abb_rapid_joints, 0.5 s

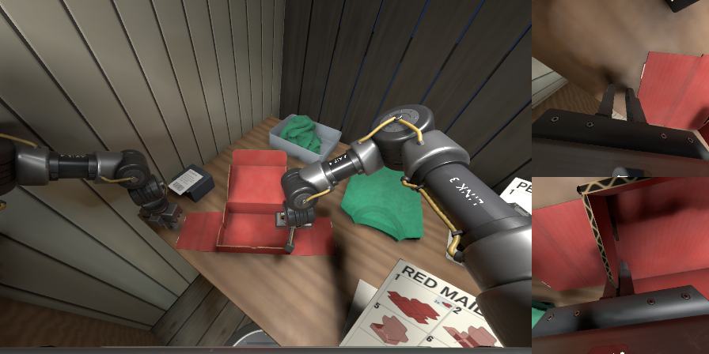R joints 88 5 -125 107 -59 -29 9, 478 -85 21, 32 0 -95, 0 100 0, 2. L joints 90 42 -124 101 -56 -6 -41, 479 339 19, 0 0 -100, -13 -99 0, 20. Torso joints 849. Base. Head 0 48. Camera 128 0 664, 67 0 -74, 0 -100 0
T_ROB_R: MoveAbsJ [88.5,5.5,-125.0,106.6,-59.5,-29.1,9.3], vmax, fine, tool0;
T_ROB_R: g_MoveTo 2.3;
T_ROB_L: MoveAbsJ [89.7,42.2,-124.1,101.0,-56.4,-6.5,-40.7], vmax, fine, tool0;
T_ROB_L: g_MoveTo 20.0;
Set_torso [848.9];
Set_base [0.0,0.0,0.0];
Set_head [0.0,47.6];

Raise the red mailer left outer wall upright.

T_ROB_R: MoveAbsJ [87.3,5.4,-125.5,105.7,-58.6,-29.4,8.2], vmax, fine, tool0;
T_ROB_R: g_MoveTo 0.5;
T_ROB_L: MoveAbsJ [88.4,40.7,-123.2,101.4,-56.0,-7.9,-38.4], vmax, fine, tool0;
Set_torso [848.0];
